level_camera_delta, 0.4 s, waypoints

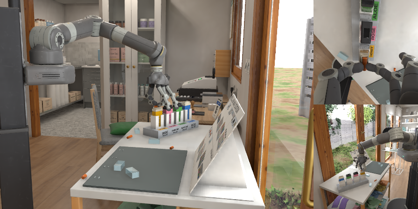R 7 280 1577, 4 100 -4, 73 -6 -68, 4, tips 0 -18 157, 30 100 173, 0 10 161, -30 100 173. Base. Camera 438, 0 17 99, 100 -1 0

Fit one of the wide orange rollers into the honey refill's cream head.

R500499500500500500505t500497500i500501500m500503500r500500500 B500500500
